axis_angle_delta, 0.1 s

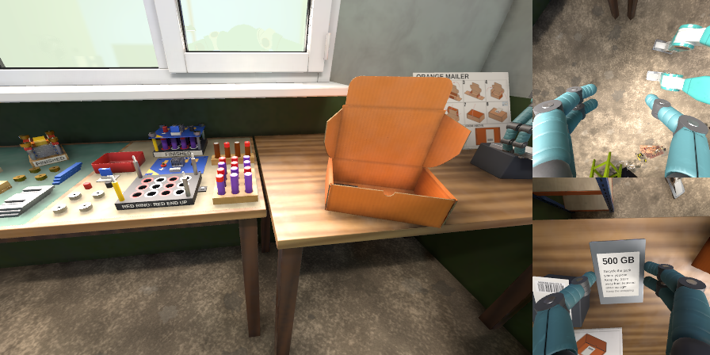R 44 -815 134, -2 5 -100, 61 80 3, 66, tips 0 -44 146, 12 39 147, -12 39 146. L 355 101 141, 6 -11 -99, -99 -11 -4, 67, tips 0 43 145, 12 -42 146, -12 -41 146. Base. Head -46 30. Camera 170 -65 309, 60 -62 -50, -72 -70 0

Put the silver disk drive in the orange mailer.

right position: 0.0 0.0 0.0; gripper: 5.1; thumb: 0.0 0.6 0.0; index: 0.0 -0.5 0.0; middle: 0.0 -0.5 -0.1
left position: 0.0 0.0 0.0; gripper: 6.8; thumb: 0.0 0.0 0.0; index: 0.0 0.0 0.0; middle: 0.0 0.0 0.0
base: -0.2 3.0 0.5
